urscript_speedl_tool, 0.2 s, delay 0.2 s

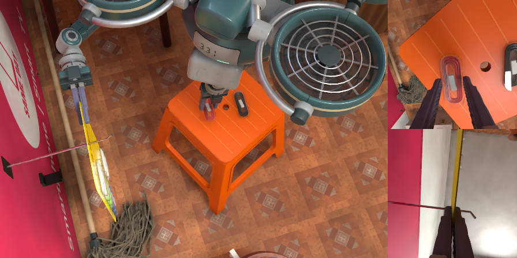R -256 1223 500, 24 4 -97, 97 2 25, 2. L 78 1535 678, -10 99 -4, 97 11 21, 36. Camera 2045, 2 93 36, 100 -2 0

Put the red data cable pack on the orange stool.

speedl(in_tool([0.000, 0.000, 0.000, 0.00, 0.00, 0.00]), a=5) # right
rq_move(253) # right
speedl(in_tool([0.001, 0.014, 0.092, -0.07, 0.02, 0.01]), a=5) # left
rq_move(255) # left
